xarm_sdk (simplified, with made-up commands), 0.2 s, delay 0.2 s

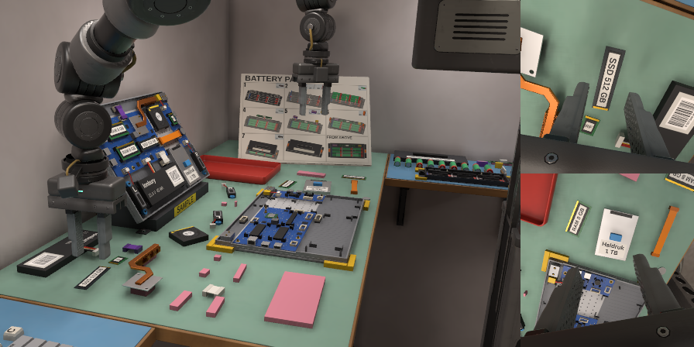R 388 -317 1026, 0 0 -100, -82 -58 0, 51. L 594 346 873, 0 0 -100, 99 12 0, 36. Base. Camera 95 987 1222, 30 -91 -27, -95 -32 3
right.set_servo_cartesian([388.1, -316.7, 1026.1, 179.8, 0.1, -54.7])
right.set_gripper_position(390)
left.set_servo_cartesian([594.4, 346.3, 873.1, 180.0, -0.1, 97.1])
left.set_gripper_position(282)
base.move(0.0, 0.0, 0.0)

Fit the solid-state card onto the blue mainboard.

right.set_servo_cartesian([388.5, -316.8, 1025.8, 179.9, 0.0, -54.8])
left.set_servo_cartesian([594.8, 345.2, 848.6, 180.0, -0.1, 96.6])
